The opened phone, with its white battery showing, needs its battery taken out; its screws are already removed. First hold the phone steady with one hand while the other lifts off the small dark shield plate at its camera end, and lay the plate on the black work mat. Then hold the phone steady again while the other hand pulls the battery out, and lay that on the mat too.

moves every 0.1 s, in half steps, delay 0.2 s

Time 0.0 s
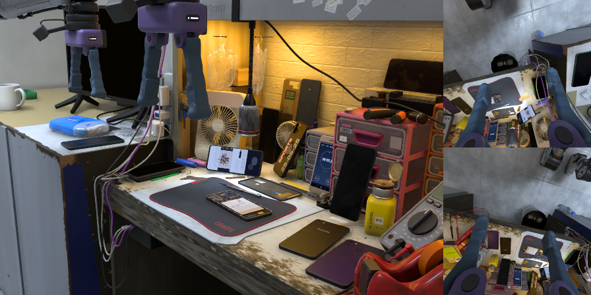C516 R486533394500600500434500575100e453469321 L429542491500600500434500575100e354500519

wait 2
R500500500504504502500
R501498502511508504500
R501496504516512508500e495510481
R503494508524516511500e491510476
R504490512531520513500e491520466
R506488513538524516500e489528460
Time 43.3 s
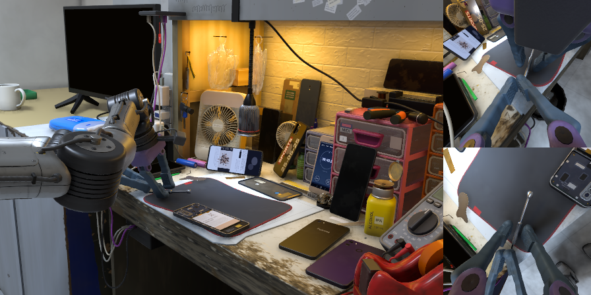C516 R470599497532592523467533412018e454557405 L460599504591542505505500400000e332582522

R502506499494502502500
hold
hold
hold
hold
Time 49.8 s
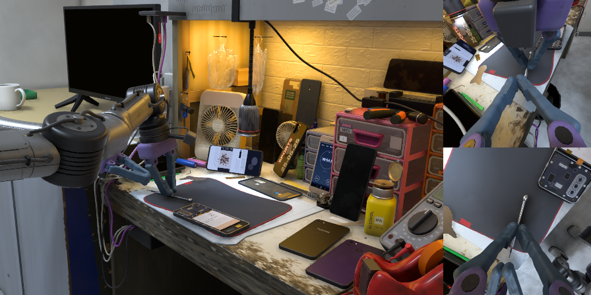C516 R472600496522598501450512414000e445553417 L459595505591539484483500401000e330567529

hold
hold
R502502499
R502496499498500501500
R508496497497498512500
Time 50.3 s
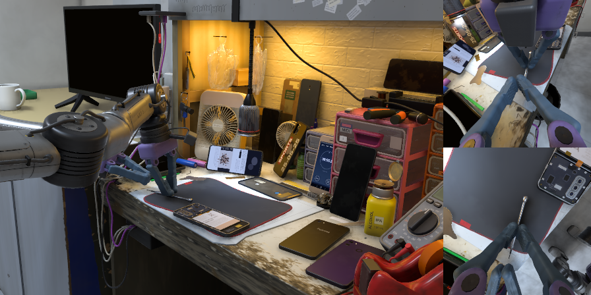C516 R472600496522598501450512414000e445553416 L459595505591539484482500402000e330567529

R514498492497498525500
R520502487500498526500
R523504487502498519500
R514504492
R503500498501500502500
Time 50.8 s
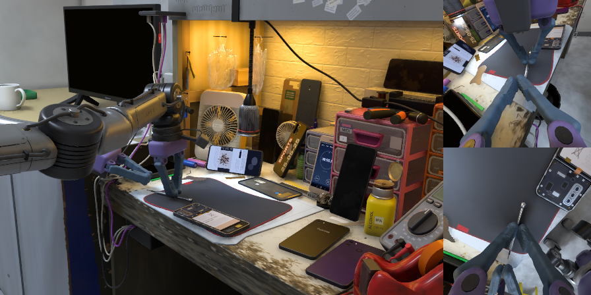C516 R475600494508600500450504413000e442550419 L459595505591539484482500402000e330567529

hold
hold
R508502497500500503500
R514504492501500504500
R515504490
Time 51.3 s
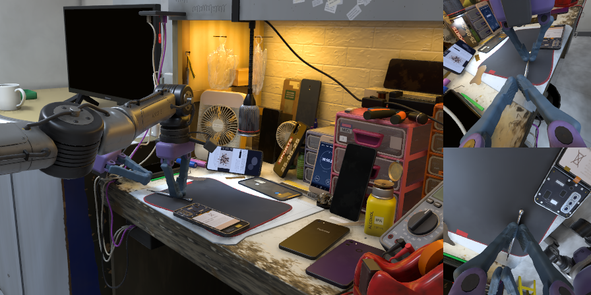C516 R477600493503600501450503413000e443549419 L459595505591539484482500402000e330567529

R515502490501500502500
R515500490
R517500492
hold
R502500499
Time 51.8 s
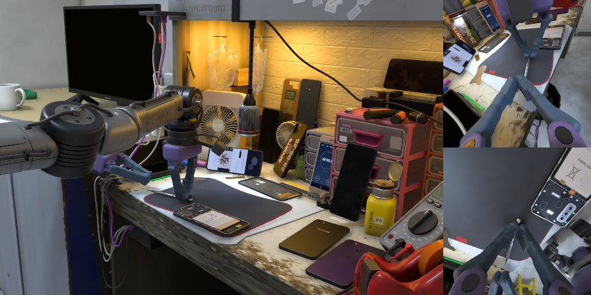C516 R481601490501600502450502413000e443549418 L459595505591539484482500402000e330567529

hold
hold
R503502498
R505500496
R503500498
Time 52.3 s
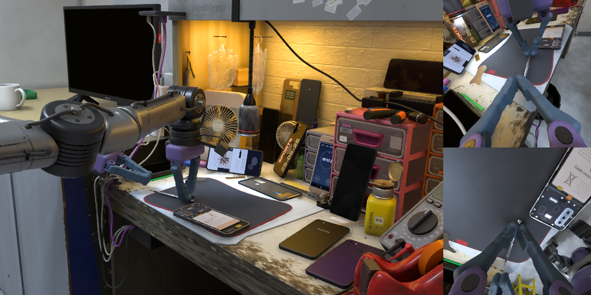C516 R482601490501600502450502413000e443549418 L459595505591539484482500402000e330567529

R498496501
R495490504
R492484506
R495488504
hold
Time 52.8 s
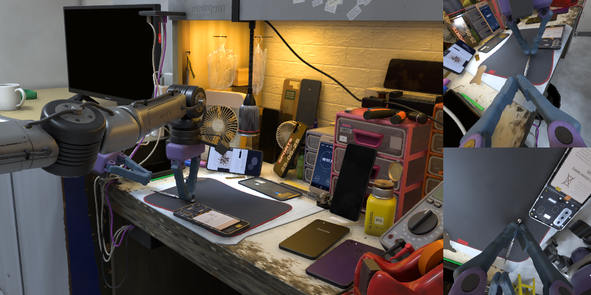C516 R482600490501600502450502413000e443548418 L459595505591539484482500402000e330567529

hold
hold
R491498505504500492520 L502500499
R483496508509500483500 L506502498
R482494507514498479500 L508502497
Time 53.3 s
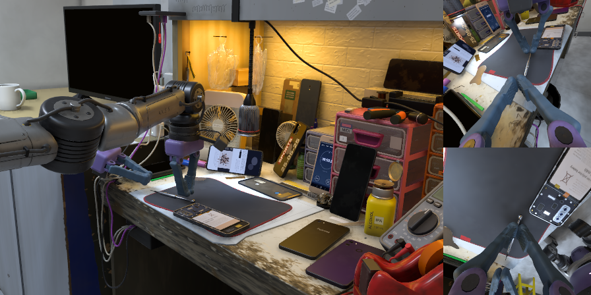C516 R481598490501600502450502413000e443547419 L459595505591539484482500402000e330567529

R476494509515498478500 L508502497
R473494511516498475500 L508502497500498500500
R473492511517498473500 L509502495
R475492510516498475500 L508502497
R478492507514498479500
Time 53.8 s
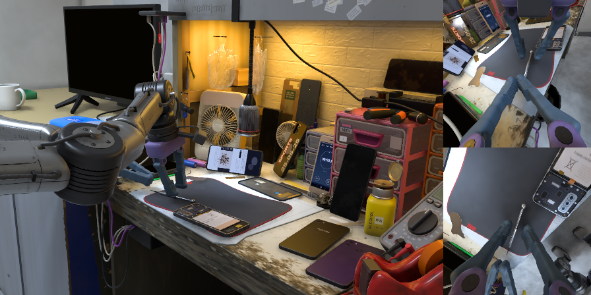C516 R476596492522597514454523414020e454556406 L461595505591539484483500402000e332568528

R482494507510498484500e509502485
R488496504507498489500e505500493
R494498505505500493500e503496495
R497500502e502496499
Re498504501
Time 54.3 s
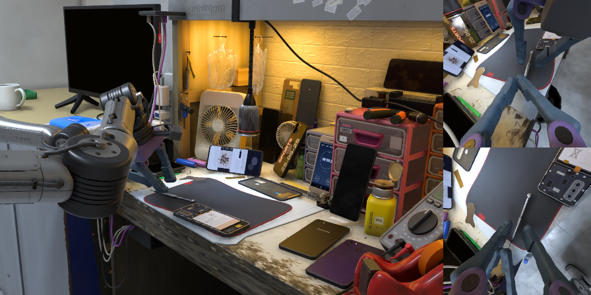C516 R471595494538589525460540417020e457558401 L462595504591539484483500401000e333568528

R498498501500500500500
hold
hold
hold
L503506500
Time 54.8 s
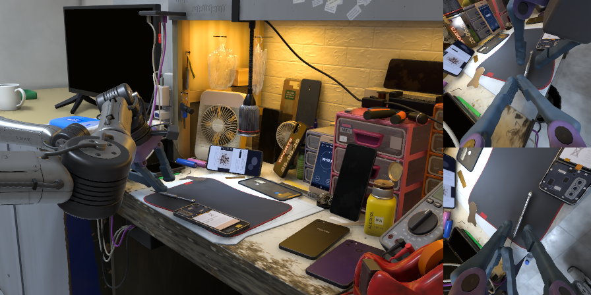C516 R470594495540588527461542418020e457558401 L462595504591539484483500401000e333568528

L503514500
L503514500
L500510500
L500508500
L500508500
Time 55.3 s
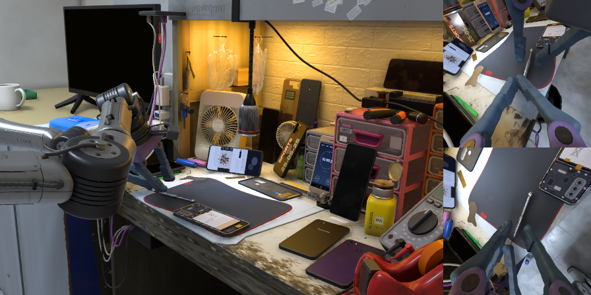C516 R470594495540588527461542418020e457558401 L462598504591539484483500401000e333569527

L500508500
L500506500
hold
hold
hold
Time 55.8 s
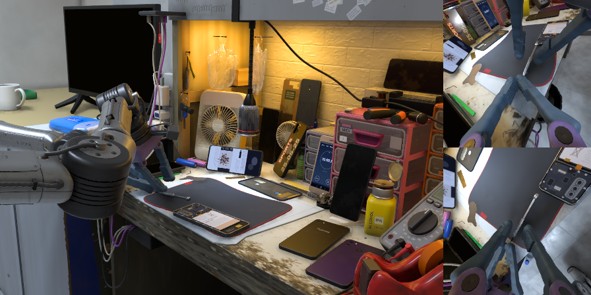C516 R470594495540588527461542418020e457558401 L462599504591539484483500401000e333570527

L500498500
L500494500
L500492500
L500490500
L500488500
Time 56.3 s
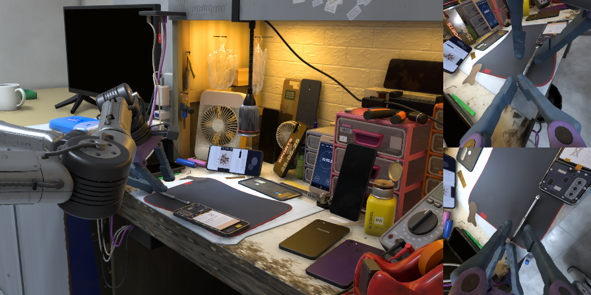C516 R470594495540588527461542418020e457558401 L462599504591539484483500401003e333570527

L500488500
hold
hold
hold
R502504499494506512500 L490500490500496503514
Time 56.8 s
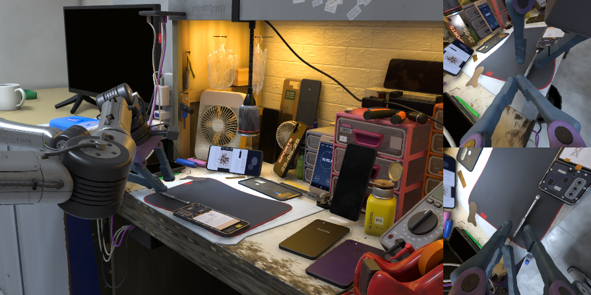C516 R470594495540588527461542418020e457558401 L462597504591539484483500401000e333569527

R503508498487512526500 L481498482501490507500
R503510500484514531500 L478498479499488508500
R503510500484516531500 L478496479499488508500
R504508499485516530500 L477498480501488507500
R504506499485516530500 L479496481499490506500
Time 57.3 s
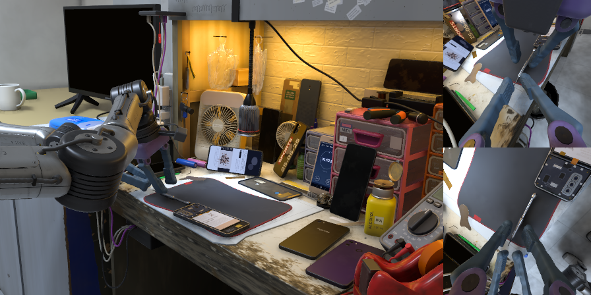C516 R471596495527595517450529419020e453557406 L459596501590543490489499401014e332573527

R504510502486514527500 L488498489498494504500
R501514502487512523500
R502518499493508513500
R502518499
hold
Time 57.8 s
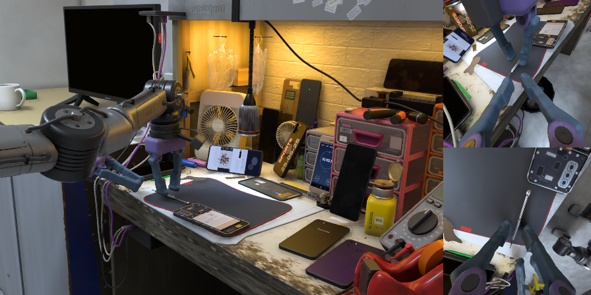C516 R471599495502600501435502424020e441550420 L455596497588547496496498400014e330576526

R502504499
hold
hold
R503502500500500500489 L498502491501494504500
R500504500500498500500 L497502480501490507500e515502493
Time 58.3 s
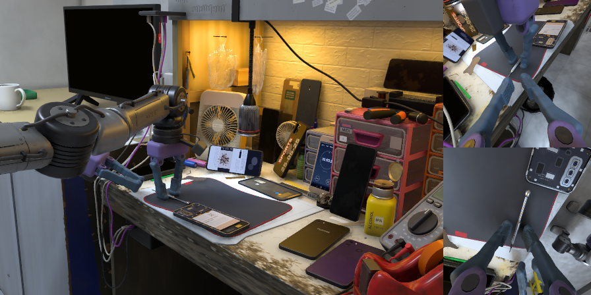C516 R471601495500600500433500425020e440550421 L455596497588547496496498400014e330576526

R496502495500484500500 L496504475501488507500
R495502491500470500500 L497504480501488507500
R494500489500466500500 L498504478499488508500
R493500491500466500500 L498502478499488508500
R494502489500464500500 L495502478499488508500
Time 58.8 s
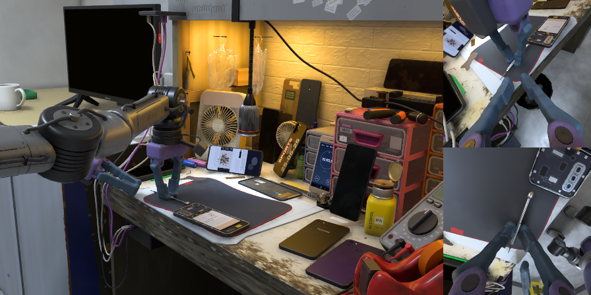C516 R471601494500600500443500418008e442552419 L454596493586552503505499400014e334578524

R496502488498464501500 L495504478501490507500
R496502488498464501500 L497504477501490507500
R497504490500464500500 L495504478499488508500
R498504488500466500500e516502482 L497502480499488508500
R498504488498466501500 L497504480501488507500
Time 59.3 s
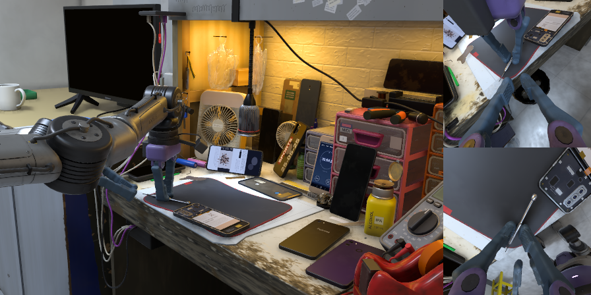C516 R470601491500600500470500405008e447554414 L453597487581557511514499401014e340579520

R498504488498464501500 L497504480501488507500
R500504487500464500500 L496502483499490506500
R502504486500464500500 L498500488499494506500
R503504488498466501500 L499502493
R501504489498466501500
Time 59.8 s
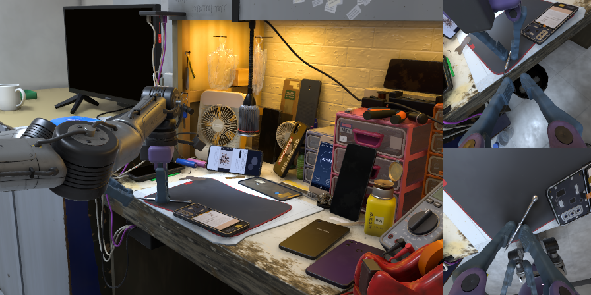C516 R469601488500600500507500400008e450555410 L452598481575563520526500404014e346579516

R503504490500466500500
R504502492500480500500
hold
hold
R500500500
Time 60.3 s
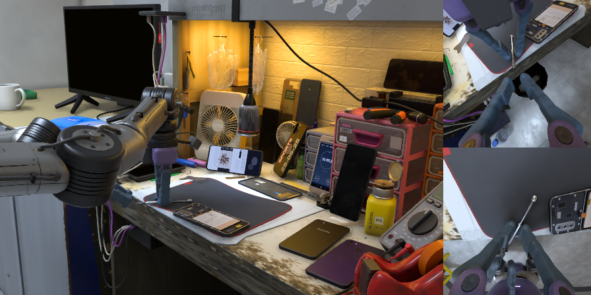C516 R469601485500600500535500406008e453556407 L452598480574564521527500404014e348579515

hold
hold
hold
R500490500501500502512
R500480500504502505500
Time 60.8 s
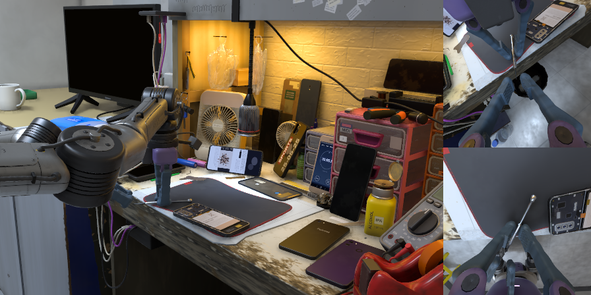C516 R469601485500600500535500406008e453556407 L452598480574564521527500404014e348579515

R502480499513506510500
R502488499521510517500 L503500500
R502494499523512520500 L510506503500504497500
R500494500522512521500 L516510508502508496500
R500494497522512521500 L519514508502508496500
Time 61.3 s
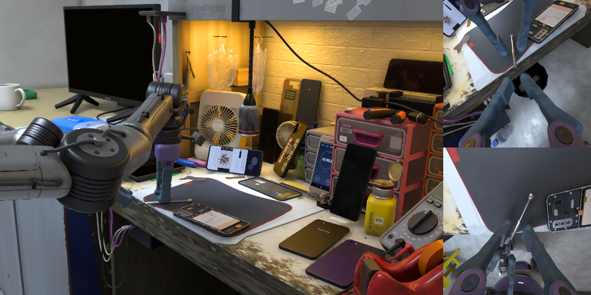C516 R470597485493599509531511406020e456557403 L452598480574564521527500404014e348579515

R502494496523512520500 L521512507500508497500
R503494498522512518500 L518508506
R502496499517510515500e511518468 L514504504500502497500
R500498500512506511500 L511502501
R500498500508504507500 L508502501
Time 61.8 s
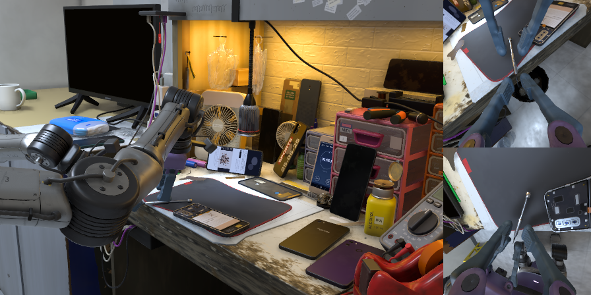C516 R470596484477592532515536408020e460565392 L457601482576562517521500402014e347580515

L507500502
R500500500501500502500 L506500501
hold
hold
hold
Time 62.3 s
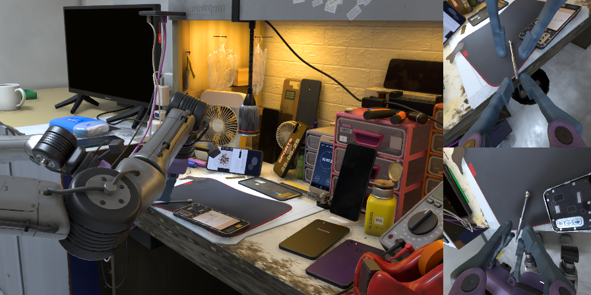C516 R470595484473588539510542410020e461567389 L459601483577561516521500402014e348580514

L503502500
L506502501
hold
L501500502
hold
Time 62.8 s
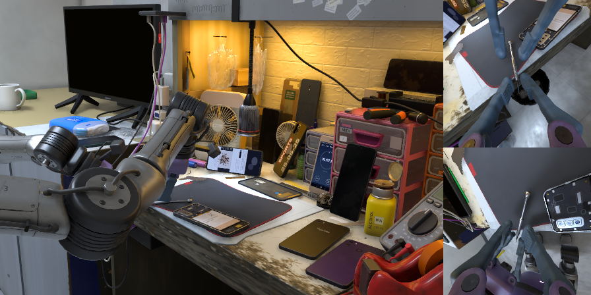C516 R470595484473588539510542410020e461567389 L460602483577561516521500402014e349580514

hold
L500500500500500500486
hold
hold
hold
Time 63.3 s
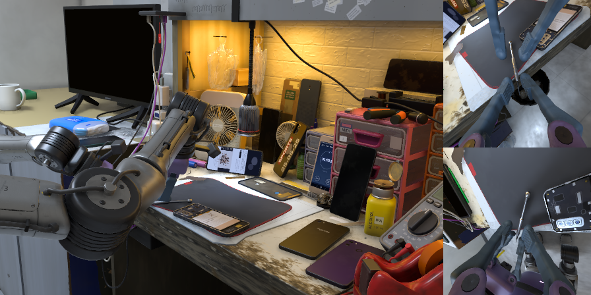C516 R470595484473588539510542410020e461567389 L460602483577561516521500402013e349580514

hold
hold
L500494500
L502490499
L503484500
